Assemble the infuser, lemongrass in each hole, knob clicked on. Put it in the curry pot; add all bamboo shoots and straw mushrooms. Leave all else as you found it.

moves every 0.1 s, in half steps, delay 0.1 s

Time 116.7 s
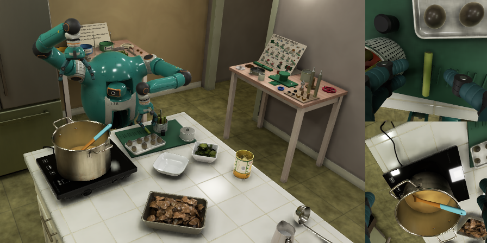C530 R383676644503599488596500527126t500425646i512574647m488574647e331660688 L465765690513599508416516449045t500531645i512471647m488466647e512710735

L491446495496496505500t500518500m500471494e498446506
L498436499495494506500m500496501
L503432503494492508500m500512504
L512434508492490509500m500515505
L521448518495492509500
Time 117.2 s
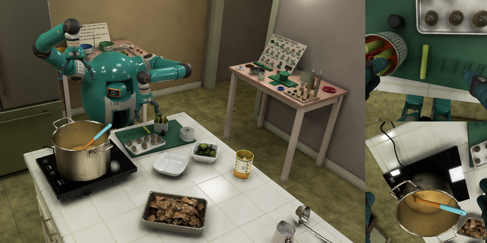C530 R382676644503599488596500527126t500425646i512574647m488574647e330659688 L463750689509599505418510444100t500556646i512444647m488434644e512699737

L532464527496494507500
L541476532496494505500
L544484538496496505500
L544488538497496503500
L538490532499496504500
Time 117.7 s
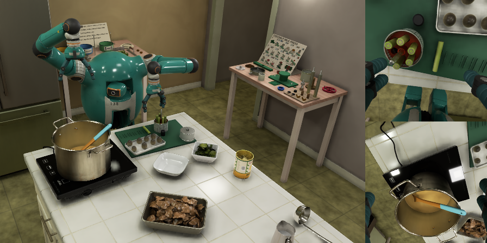C530 R382676644503599488596500527126t500425646i512574647m488574647e330659688 L472740696502600500421502439096t500557646i512444647m488443647e522696749

L526494522
L515496513499498502500
hold
hold
L500500500
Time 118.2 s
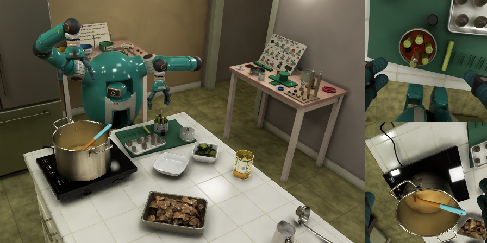C530 R382676645503599488596500527126t500425646i512574647m488574647e330659688 L478739702500600499422499437096t500557646i512444647m488443647e528695757

hold
hold
L503504500
L507512501
L513522503
L519532506
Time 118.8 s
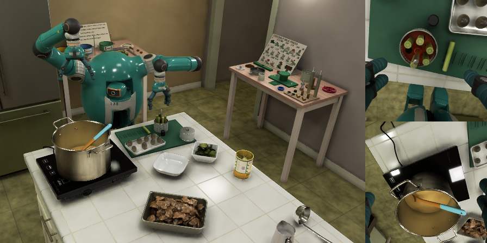C530 R382676645503599488596500527126t500425646i512574647m488574647e330659688 L479740702500600499422499437096t500557646i512444647m488443647e528696757

L519542506
L512548505
L507554501
L503558500
L500554500e503518503
